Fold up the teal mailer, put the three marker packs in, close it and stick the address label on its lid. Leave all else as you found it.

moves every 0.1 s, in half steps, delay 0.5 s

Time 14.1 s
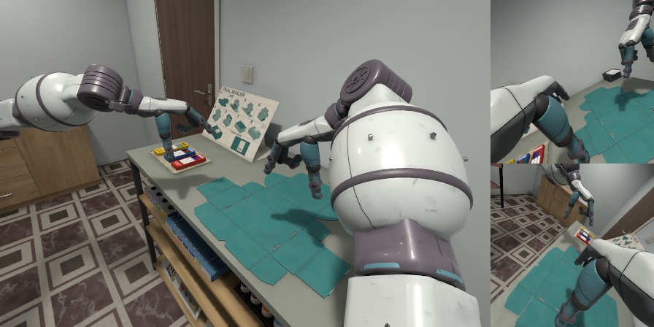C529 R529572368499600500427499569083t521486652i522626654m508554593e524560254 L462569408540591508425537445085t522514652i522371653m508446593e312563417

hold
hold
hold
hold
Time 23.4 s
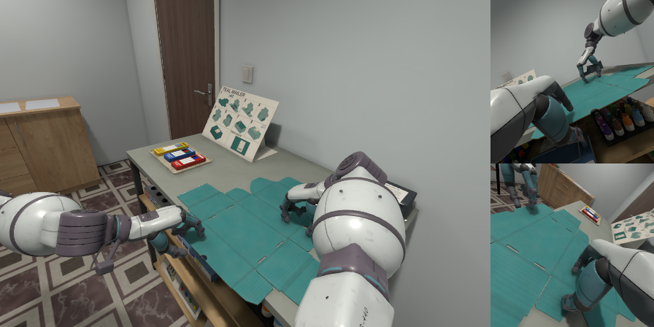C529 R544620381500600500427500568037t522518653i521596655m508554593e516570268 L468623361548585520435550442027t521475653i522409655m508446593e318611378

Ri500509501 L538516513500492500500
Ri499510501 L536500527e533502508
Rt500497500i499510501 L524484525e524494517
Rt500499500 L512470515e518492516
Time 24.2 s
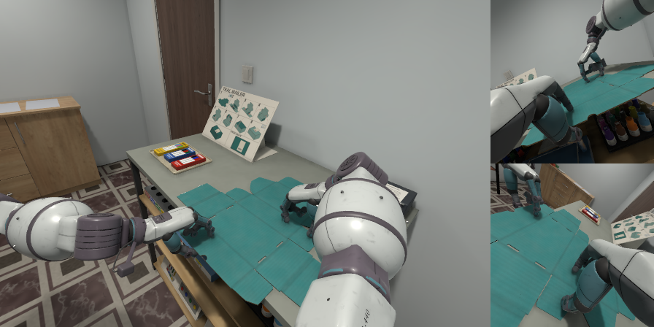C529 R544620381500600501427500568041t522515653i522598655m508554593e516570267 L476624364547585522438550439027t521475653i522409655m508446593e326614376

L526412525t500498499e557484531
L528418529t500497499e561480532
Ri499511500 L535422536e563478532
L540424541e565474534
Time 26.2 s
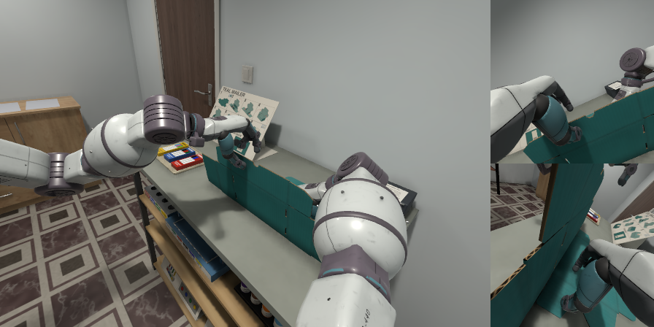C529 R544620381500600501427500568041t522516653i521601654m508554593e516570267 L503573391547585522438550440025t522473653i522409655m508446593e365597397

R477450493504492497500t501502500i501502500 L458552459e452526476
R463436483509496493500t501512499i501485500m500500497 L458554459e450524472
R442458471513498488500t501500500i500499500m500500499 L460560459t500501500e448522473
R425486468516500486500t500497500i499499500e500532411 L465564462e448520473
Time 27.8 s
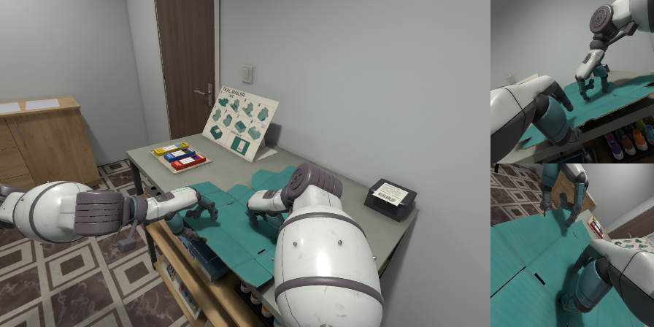C529 R519619373514597520424498565038t521517653i521596654m508554593e514583240 L477614366548585522438550440028t520476653i522409655m508446593e330613379

L503498506t502494499
Rt501496500i500510501 L507484519496504501500
Rt501495500i500511501 L511466535490508501500t502494500
Ri500511501 L520454544486512502500
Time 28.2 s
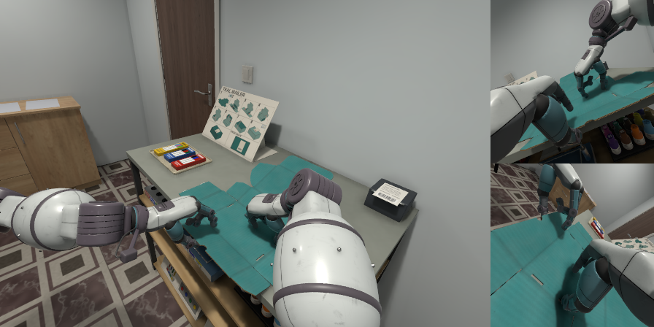C529 R519621373514597521424497565037t521518653i521597654m508554593e513584240 L477618365548585522438551440029t520477654i522409655m508446593e329613378

Rt501493501i501511501 L530456544482514500500
Rt500492500 L540464545480516499500t500494499e518454560
L547474548478518499500
Rt500491500 L550488554477518497500t500493499
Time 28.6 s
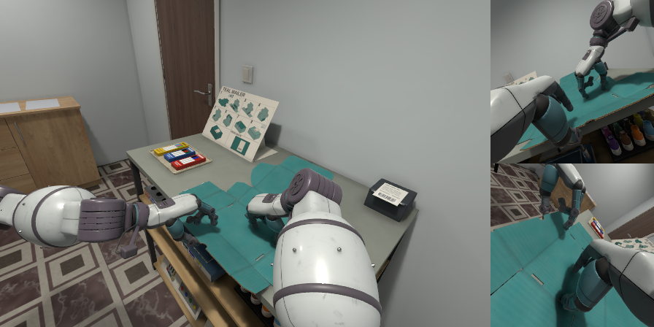C529 R519621373514597521424497565036t522519653i521598654m508554593e513584240 L477615368548586519437549440028t522476653i522409655m508446593e329611382

Rt500490500 L552500554479518497500t499493499
L549516552481518496500
Rt500489500i502508499 L547530550481518494500t498494499
L540542543481518492500
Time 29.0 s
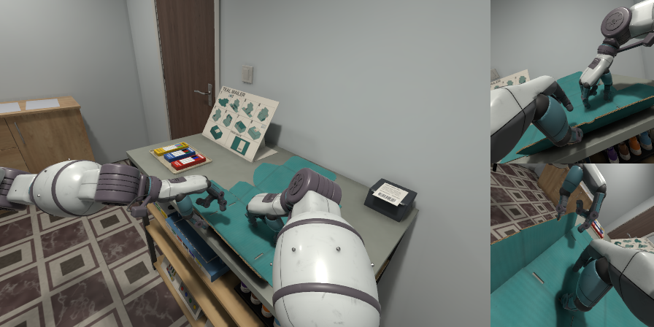C529 R519621374515597521424497565038t522519653i520601655m508554593e513584240 L484608376549587502430541441027t523475653i522409655m508446593e332602393

Rt500488501 L527542533485518492500t497495499
Rt501489500i502505500 L500516516487516492500e477464527
Rt502489500i503503501 L476496501487516490500t493493499
L449486495483520490500t491496500
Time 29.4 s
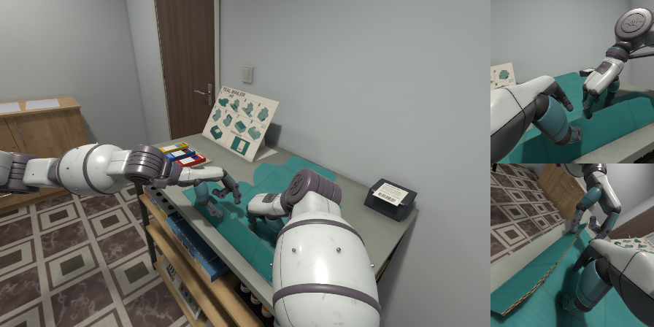C529 R519621374514597521424497565039t521518653i520602655m508554593e513584240 L494610384550585484424535446025t523473653i522409655m508446593e335596400

Ri502500501 L428488493479524491500t494499500
L425504500479522493500t496500500
Ri501499501 L436518504483518494500t498501500
Ri501498501 L448526507485516496500t499502500
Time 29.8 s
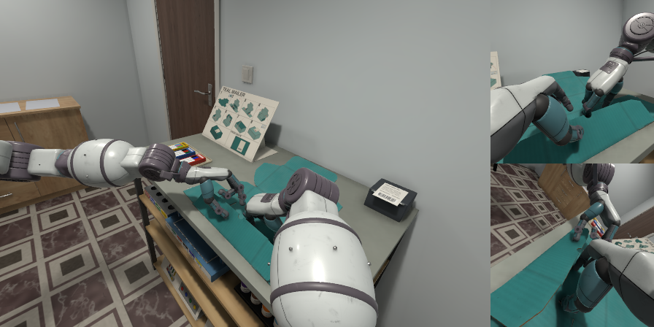C529 R519621374515597521424498565043t520516653i521605654m508554593e513584240 L494611386552580469419533451022t524471653i522409655m508446593e331588406

L465520511488512498500t502504500
Rt502491500i501497500 L481514521t503504500
L489514522494502503500
Ri502496500 L490512517494504503500e497484506
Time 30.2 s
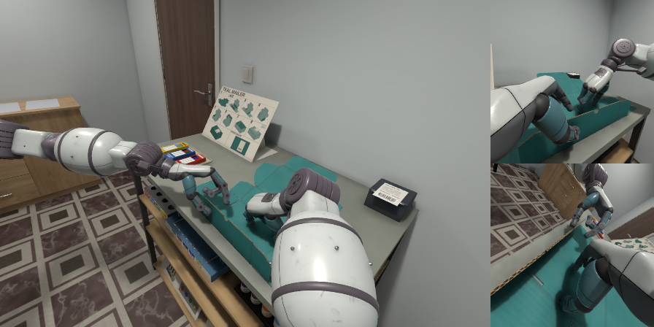C529 R518621374514597521424497565044t521515653i521604655m508554593e513584240 L479610384550572452415532459022t518470653i522409655m508446593e317571414

Rt503492501 L490510517494504501500e489510493
Ri502495501 L492510515494504499500
Rt503493501 L490512513494504501500
Rt503493500i502494501 L490512515494504501500
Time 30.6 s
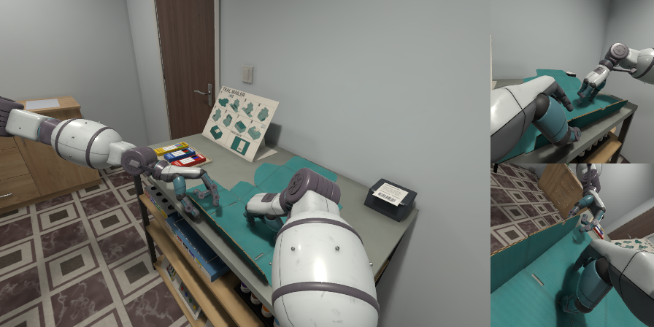C529 R518621374514597521424497565044t521515653i521603655m508554593e513584240 L474613387548568445413531462026t520474653i522409655m508446593e315557420

L491512521494506501500
Rt503494500i502494500 L489522538490508499500
Ri502493500 L493524553488510498500
Rt503494500 L514520557487510496500
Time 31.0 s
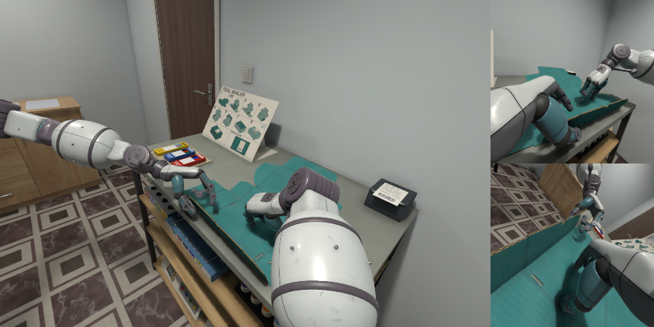C529 R518621374514597521424497565044t521514654i521603655m508554593e513584240 L471615390547566441412529463026t521474653i522409655m508446593e312562418

L541508547490508497500
Rt503495499i501492499 L559504533490508499500
Rt503496499 L567500519494506501500t501499501e574516508
Ri502492500 L569500503496506503500e572508509
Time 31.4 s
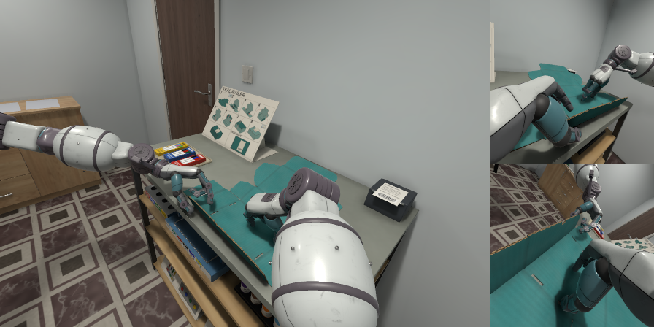C529 R518621374514597521424497565044t521514654i521603655m508554593e513584240 L468618396544561434410528466026t521474653i522409655m508446593e311572412

Rt503498500 L565500489498504502500e566506507
Rt503499500 L559500470498504502500t500497500e553508503
Rt503500500 L549502455500504500500e540506501
Ri503492500 L539498446500504500500t500497499
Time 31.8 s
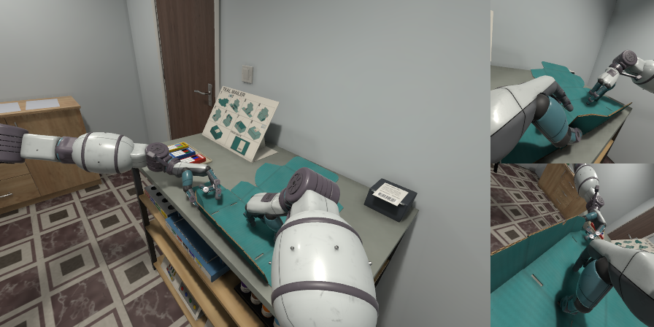C529 R519621374514597521424497565045t521512653i521601654m508554593e513584240 L478618403540556427409527470028t521476653i522409655m508446593e324579411

Rt503501501 L527502442t501497499
Rt502501501i502491500 L510504440500502500500
Rt502502501 L500506456
Rt503502501 L504504497t501501500
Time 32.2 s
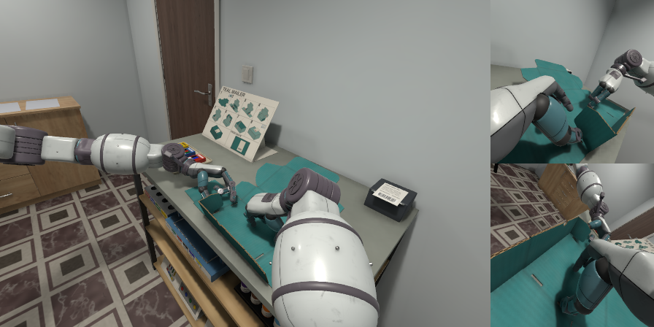C529 R519621374514597521424497565045t522512652i521601654m508554593e513584240 L489618398537555425407526473027t521475654i522409655m508446593e335581412

Ri503490500 L513502539
Rt503503500 L517500568497496506500t500502500
L511498583494492513500t500502500e515472520
Rt503504500i503489500 L496496589489486520500e504456530
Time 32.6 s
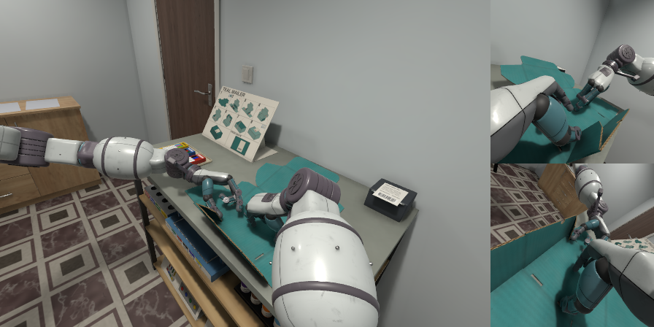C529 R519621374514597521424497565044t522513653i521601654m508554593e513584240 L492618387536555425407526475024t521472653i522409655m508446593e337582411

L482492591481484527500t500501500e492446533
Ri503488500 L464490596475482538500e485434536
Rt503505500 L453492599470480544500e485428536
L455494601468480547500e494430533
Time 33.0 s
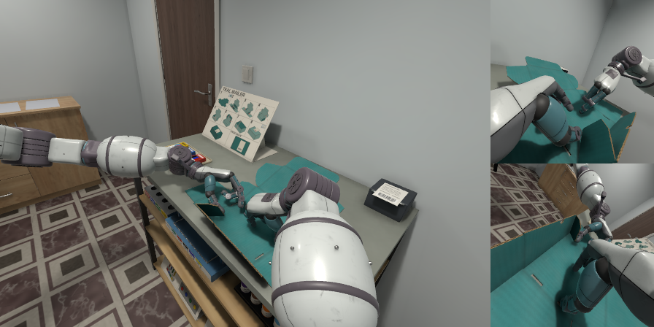C529 R519621374515597521424497565044t522513653i521602655m508554593e513584240 L494617398535555424406522472025t522473653i522409655m508446593e340580413

Ri503487500 L468502593470482546500
Rt504506500 L498514577472484546500
Ri503487499 L529522553477488539500
Rt504507500i503487499 L549524522486494528500
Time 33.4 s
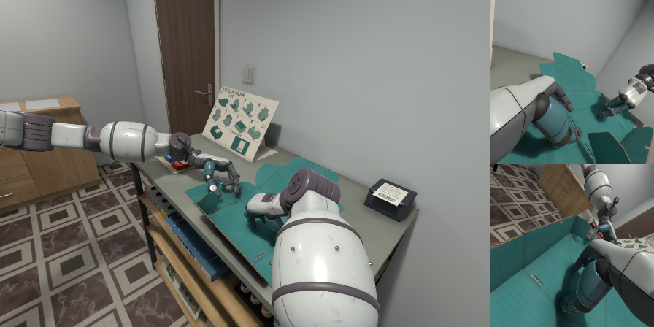C529 R519621374514597521424497565044t522514653i521602655m508554593e513584240 L487615417532550420409493459026t522474653i522409655m508446593e338567420

L550520493494498515500
Ri503488499 L534504471501500504500
Rt504507500 L511492458503500496500e482492504
Rt504508500 L490478453505500491500
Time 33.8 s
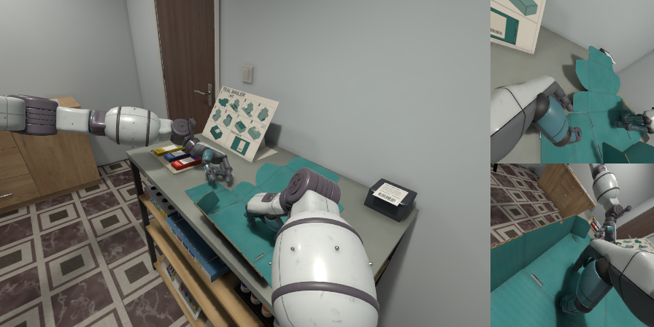C529 R519621374514597521424497565044t522514653i521601655m508554593e513584240 L484616433528542413422457454026t522474653i522409655m508446593e346559424

Ri502490500 L484474444507502489500i500501500
Rt502511499 L488472439505504489500
Rt502513499i501494500 L497476436505504491500
Ri501494500 L508478442503502492500
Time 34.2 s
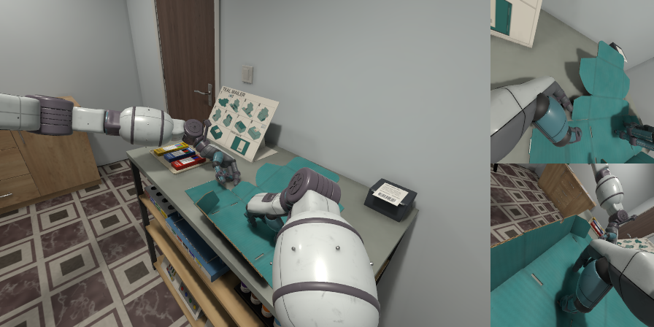C529 R519620374515597521424498565043t523513653i522598654m508554593e513584240 L490617430527541413425452454026t522474653i522409655m508446593e351558424

Rt503513499i501494500 L519484447503502494500
L530498450
Rt504513499i502494500 L540506452e528502500
Ri502495501 L545518460i500501500e536506497
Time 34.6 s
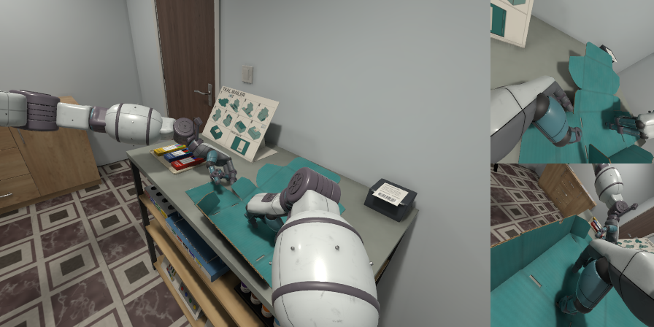C529 R519620373515597521424497565043t523512653i522597654m508554593e513584240 L487611418529543415422460452026t522474653i522409655m508446593e341556425

Rt503514500 L544528468e538514495
Rt503514499 L539538475e537520491
Ri501496500 L526534486e523518493
L499500504e494498501
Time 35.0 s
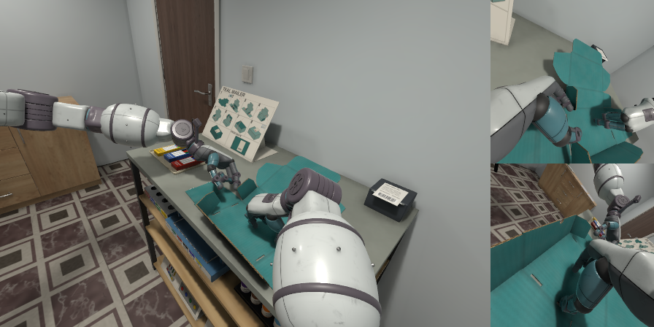C529 R519620373515597521424497565042t523513653i522598654m508554593e513584240 L492609408530544415420463452026t522474653i522410655m508446593e343556425

Rt503514499 L468476518e465482509
Ri501496500 L441468530498498502500e441472510
L428480536495498505500e434476507
L428484550491496505500i500499500e438482504
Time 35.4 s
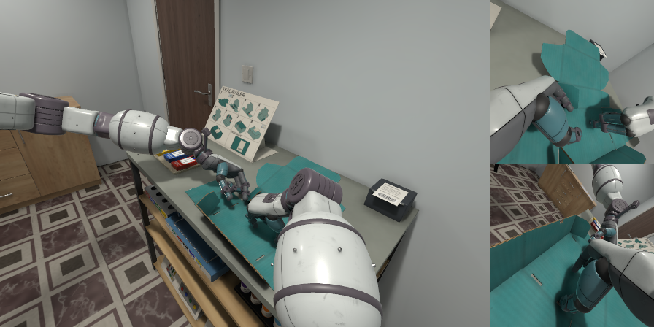C529 R519620373515597521424497565041t523514653i522598655m508554593e513584240 L500615402530544415420462453025t522474653i522411655m508446593e350559423

Ri500497500 L439486569485494506500e452488500
Ri501497500 L456484593475490509500e474494499
Rt504514499 L476476604467484510500e494496501
Ri501497500 L499476585462476517500
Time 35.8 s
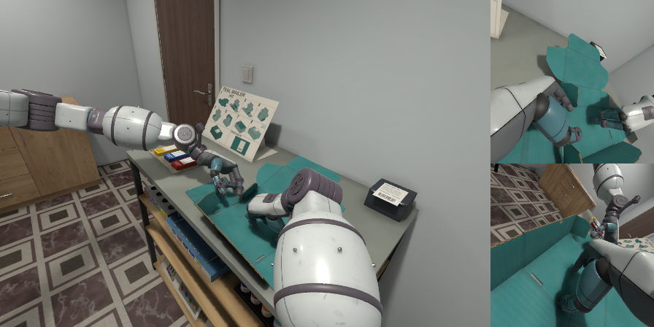C529 R519620373515597521424498565041t523515653i522599655m508554593e513583240 L489610406530543415421461452026t522474653i522410655m508446593e340555425

L516472560459468524500
Ri501498500 L526468543457466526500
L527468539457466526500
Rt504515499 L529468534463470523500
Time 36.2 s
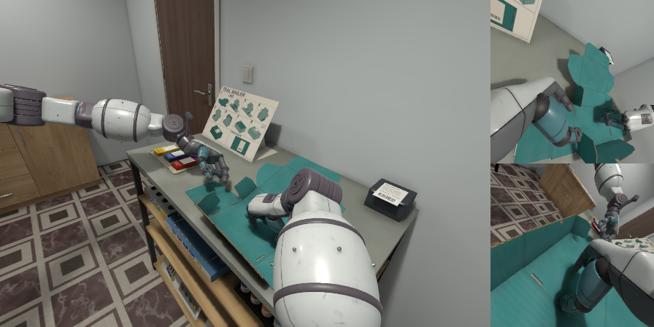C529 R519620373515597521424498565041t523515653i521599655m508554593e513583240 L479605423535532412428449453026t522474653i522410655m508445593e333553425

L524474529470476520500
Ri501498501 L517486518483486512500
L507498507
Rt503514499 Le498492502
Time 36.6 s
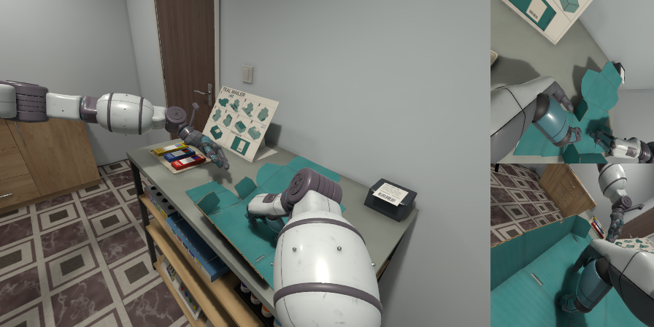C529 R519620373515597520424498565041t523515653i521600654m508554593e513583240 L484597433551513415449425458026t522474653i522410655m508445593e336549427

hold
hold
Lt500501501i500499500
Lt499512502i500485499m499497508
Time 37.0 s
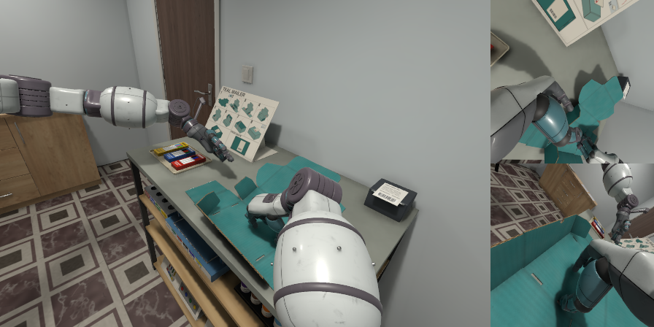C529 R520620373515597520424498565041t523516653i522600655m508554593e513583240 L488592437560507420461415464026t522474653i522410655m508445593e339546428

Lt498535499i500460492m498478533
Lt498554488i505445483m497434545
Lt499552480i503451479m498412529
Ri500498500 Lt500534481i506472485m499420503
Lt501517486i505486491
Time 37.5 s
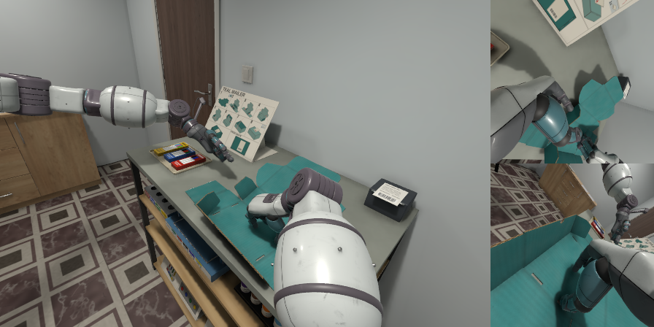C529 R520620373515597521424498565041t523516653i521600655m508554593e513583240 L487592437560507420461415464028t522475653i522409655m508445594e338546428

Lt502508492m501482493
Ri501499500
hold
L512510498498502498500m500499500
